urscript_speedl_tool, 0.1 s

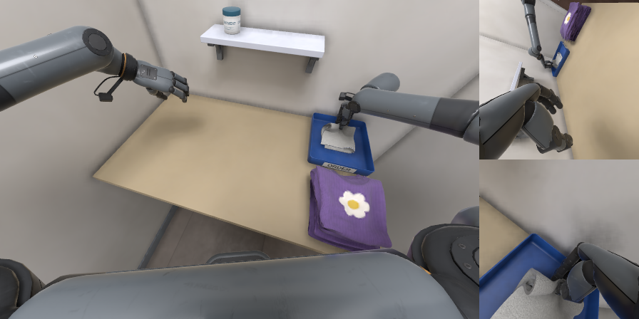R 432 491 532, -6 98 -18, 29 18 94, 0, tips 7 35 122, 23 46 123, 6 55 127, -13 48 121. L -225 332 496, 6 85 53, -100 3 6, 52, tips 17 -12 124, 27 -81 124, 6 -81 124, -16 -81 121. Base. Head -4 55. Camera 538, 0 82 58, 100 0 0

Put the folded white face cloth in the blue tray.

speedl(in_tool([0.001, 0.010, 0.006, 0.24, -0.02, -0.03]), a=5) # right
rq_move(255) # right
set_thumb([0.000, 0.000, 0.000]) # right
set_index([0.000, 0.000, 0.000]) # right
set_middle([0.000, 0.000, 0.000]) # right
set_ring([0.000, 0.000, 0.000]) # right
speedl(in_tool([0.000, 0.000, 0.000, 0.00, 0.00, 0.00]), a=5) # left
rq_move(115) # left
set_thumb([0.000, 0.000, 0.000]) # left
set_index([0.000, 0.000, 0.000]) # left
set_middle([0.000, 0.000, 0.000]) # left
set_ring([0.000, 0.000, 0.000]) # left
set_base([0.000, 0.000, 0.00])
set_head([0.00, 0.00])
